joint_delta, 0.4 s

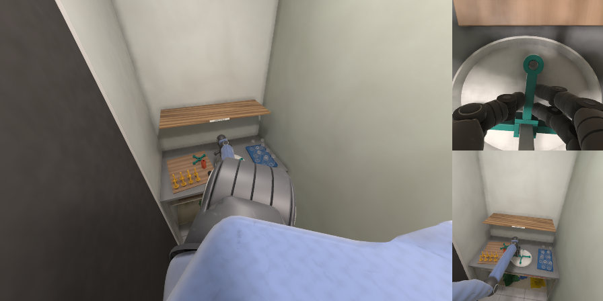R joints 6 31 68 67 -16 -95 1, 300 -1058 838, -10 -8 -99, 55 -83 1, 8, tips 0 -14 176, 15 18 177, -15 16 178. Torso joints 931. Base. Head -77 38. Camera 72 -95 1759, 18 -76 -62, -97 -23 0

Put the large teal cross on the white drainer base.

R501500501499500500500507t500496501i500504500m500504500 B500500500 E500500
